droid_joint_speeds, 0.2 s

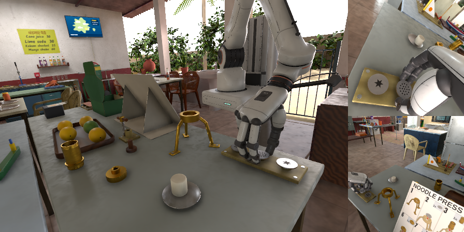R joints -68 26 119 -76 47 114, 372 436 831, 2 1 -100, 100 -9 2, 44, tips 20 32 176, 34 96 178, 9 98 178, -14 58 83, -31 58 75. Torso joints 516. Base. Camera 797 739 1115, -43 -85 -30, -88 47 -9

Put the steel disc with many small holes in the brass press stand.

[0.00, 0.01, -0.01, 0.00, 0.00, 0.00, 0.61, 0.003, -0.016, 0.003, 0.000, 0.007, 0.000, 0.000, 0.013, -0.001, 0.000, 0.000, 0.000, 0.000, 0.000, 0.000, 0.000, 0.000, 0.000, 0.00]
